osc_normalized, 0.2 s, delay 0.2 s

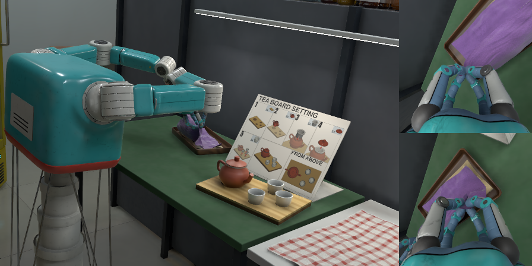R 559 -35 101, 47 -13 -87, -84 24 -49, 7, tips 0 -10 121, 9 0 120, 0 11 120, -8 0 119. L 615 132 112, 47 -14 -87, -27 -96 0, 3, tips 0 8 121, 7 0 120, 0 -8 120, -10 0 120. Base. Camera -584 -1384 628, 62 73 -30, 78 -62 9

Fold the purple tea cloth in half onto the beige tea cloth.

[0.109, -0.046, -0.097, -0.017, -0.066, -0.001, 1.00, 0.000, 0.000, 0.000, 0.000, 0.000, 0.000, 0.000, 0.000, 0.000, 0.000, 0.000, 0.000, 0.114, -0.048, -0.121, -0.017, -0.071, 0.000, 1.00, 0.000, 0.000, 0.000, 0.000, 0.000, 0.000, 0.000, 0.000, 0.000, 0.000, 0.000, 0.000, 0.000, 0.000, 0.000]
